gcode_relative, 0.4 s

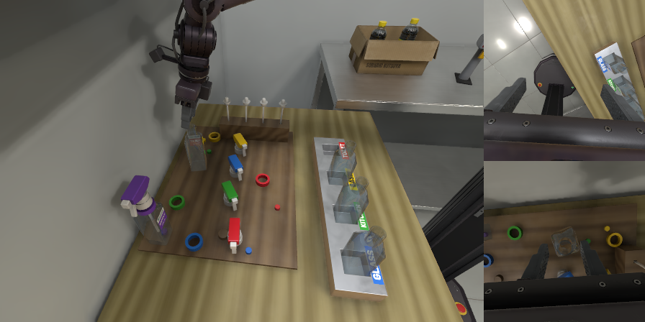R 426 -755 194, 15 -21 -97, -82 -57 0, 46. L 441 -51 386, 0 0 -100, 0 -100 0, 110. Base. Camera 723 -284 562, -52 -49 -70, -67 74 -2

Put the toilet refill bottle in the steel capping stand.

T1 G91 G1 X-0.5 Y0.7 Z-29.5
